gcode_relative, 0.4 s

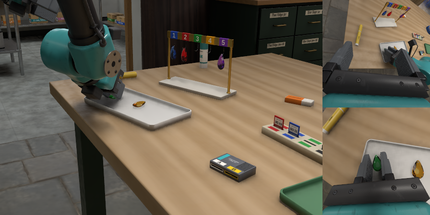R 625 30 827, 56 55 -62, 71 -71 1, 21. L 515 185 998, 88 -12 -47, 4 -95 32, 94. Camera 454 -848 1103, 29 89 -34, 95 -31 0

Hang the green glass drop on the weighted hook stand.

T1 G91 G1 X6.5 Y-1.3 Z24.3 A1.4 B-1.6 C-0.6 S0.0
